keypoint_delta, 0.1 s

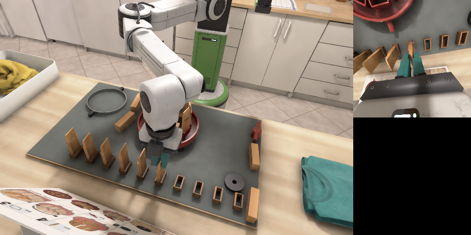R -18 503 355, 1 100 0, 95 0 -30, 12. Base. Camera 614, 3 69 72, 100 -5 0

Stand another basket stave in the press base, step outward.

R500500500512500496488500504
